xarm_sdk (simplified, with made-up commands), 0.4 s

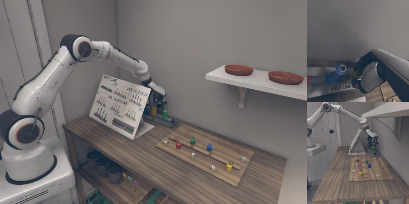R 776 208 81, -10 3 -99, 96 -24 -10, 31, tips 21 39 176, 33 92 178, 9 91 178, -14 57 93, -30 55 84. Base. Camera 110 -727 639, 52 74 -41, 82 -57 2
arm.set_servo_cartesian([776.2, 207.7, 80.6, -174.0, -0.2, 75.9])
arm.set_gripper_position(191)
arm.move_thumb(21.2, 39.4, 176.1)
arm.move_index(33.3, 91.7, 177.7)
arm.move_middle(8.6, 91.1, 178.3)
arm.move_ring(-14.4, 56.8, 93.3)
arm.move_little(-30.2, 55.4, 84.4)
base.move(0.0, 0.0, 0.0)

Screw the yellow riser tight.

arm.set_servo_cartesian([775.9, 207.8, 80.6, -174.0, -0.2, 75.9])
arm.set_gripper_position(70)
arm.move_thumb(22.3, 49.9, 174.6)
arm.move_index(32.7, 84.0, 176.5)
arm.move_middle(8.8, 86.9, 176.7)
arm.move_ring(-14.5, 56.9, 92.8)
arm.move_little(-30.1, 55.5, 83.8)
base.move(-0.1, -0.1, 0.0)
